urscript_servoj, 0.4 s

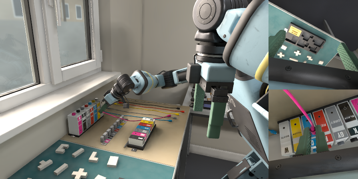R joints 89 30 -63 85 -149 77 -113, 694 -212 91, 63 -11 -77, 28 95 9, 11. L joints 156 76 -92 126 -60 112 -124, 331 350 340, 1 0 -100, 0 100 0, 110. Torso joints 397. Base. Camera 453 742 526, 7 -95 -31, -100 -8 1
servoj([1.5564, 0.5256, -1.0978, 1.4914, -2.5957, 1.3500, -1.9730]) # right
rq_move(229) # right
servoj([2.7271, 1.3191, -1.5983, 2.1975, -1.0455, 1.9583, -2.1568]) # left
rq_move(0) # left
set_torso([0.397])
set_base([0.000, 0.000, 0.0000])

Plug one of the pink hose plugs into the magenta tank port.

servoj([1.6219, 0.2624, -1.2219, 1.2011, -2.6356, 1.2479, -1.8678]) # right
rq_move(255) # right
